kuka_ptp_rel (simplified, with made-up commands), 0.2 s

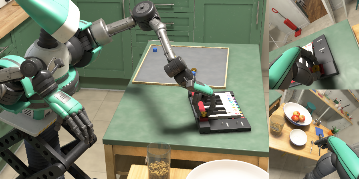R joints 62 112 -22 132 -79 70 -147, 403 -332 218, 1 1 -100, 100 1 1, 96, tips 15 -12 123, 21 106 124, 4 106 125, -13 107 122, -28 104 102. L joints 128 28 -123 90 76 -77 103, 627 164 65, 0 0 -100, -75 -66 0, 17, tips 16 -32 124, 24 -62 125, 7 -64 125, -10 -43 56, -22 -42 51. Torso joints 177. Base. Camera 1086 -1215 915, -42 78 -46, 89 45 -4

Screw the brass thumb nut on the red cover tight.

R: PTP_REL {A1 -0.09, A2 0.03, A3 -0.51, A4 0.10, A5 -0.27, A6 -0.37, A7 0.01}
L: PTP_REL {A1 0.32, A2 7.51, A3 0.10, A4 5.28, A5 -3.74, A6 12.65, A7 -18.45}
L: GRIP(1.7)
L: SET_thumb({thumb_x -1.0, thumb_y 0.4, thumb_z 0.1})
SET_torso({t1 1.8})
